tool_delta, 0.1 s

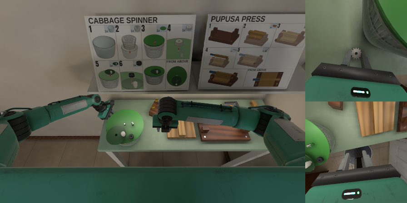R 56 644 283, 0 100 4, 100 0 -4, 40. L -257 827 448, 43 90 -8, -18 0 -98, 29. Base. Head 0 54. Camera 1702, 0 82 58, 100 0 0

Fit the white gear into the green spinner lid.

R488469495500497499500 L498501501500500500471 B500500500
